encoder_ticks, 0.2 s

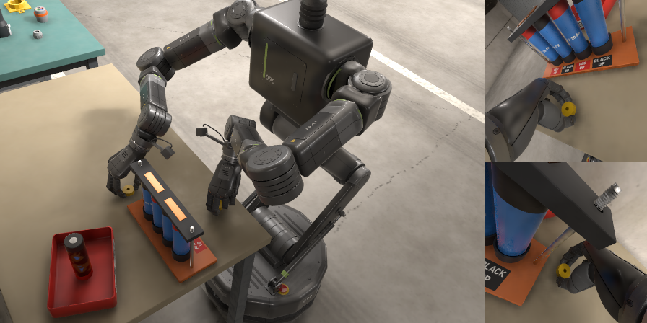R joints 51 35 -65 107 23 -80 65, 501 -125 17, 0 0 -100, 100 -3 0, 25, tips 15 25 125, 24 65 126, 7 66 126, -10 41 66, -21 39 60. L joints 88 11 -120 125 50 -102 154, 325 61 17, 0 0 -100, -84 -55 0, 26, tips 15 -25 125, 24 -66 126, 6 -66 126, -10 -40 66, -21 -39 59. Torso joints 272. Base. Camera 805 651 925, -49 -52 -69, -78 62 9
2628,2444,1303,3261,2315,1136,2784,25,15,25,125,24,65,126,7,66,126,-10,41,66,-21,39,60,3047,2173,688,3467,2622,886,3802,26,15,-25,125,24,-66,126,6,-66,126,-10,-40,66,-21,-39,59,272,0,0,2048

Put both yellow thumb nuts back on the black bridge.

2629,2443,1303,3259,2316,1137,2783,10,16,31,123,23,63,124,6,63,124,-10,41,65,-21,39,59,3048,2173,688,3467,2622,886,3802,10,16,-31,123,23,-62,124,6,-62,124,-10,-40,65,-21,-39,58,272,0,0,2048
